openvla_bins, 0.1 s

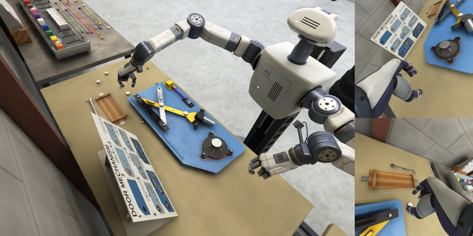R -266 -177 1047, -5 63 77, -100 -1 -6, 23, tips 15 21 124, 15 73 126, 6 43 74, -10 40 66, -21 40 59. L 310 192 726, -6 63 77, 100 3 6, 47, tips 15 -16 124, 24 -78 125, 6 -78 125, -10 -41 66, -21 -39 60. Base. Camera 826, 6 -63 -77

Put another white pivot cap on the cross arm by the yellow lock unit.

124 125 136 128 125 125 58 128 128 128 128 128 128 128 128 128 128 128 128 128 127 129 128 128 128 128 128 128 123 128 128 128 128 128 128 128 128 128 128 128 128 128 128 128 128 128 128
